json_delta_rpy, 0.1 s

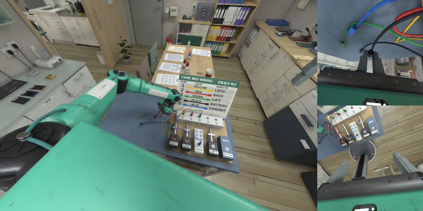R 438 -246 588, 0 0 -100, 0 -100 0, 110. L 507 217 65, -53 41 -74, -60 -80 0, 13. Base. Head 24 52. Camera 125 30 744, 56 25 -79, 41 -91 0

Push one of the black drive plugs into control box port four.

{"left": {"position": {"x": 4.9, "y": -12.1, "z": 17.4}, "rotation": {"roll": -2.1, "pitch": -3.0, "yaw": 1.6}, "grip": 0.00}}
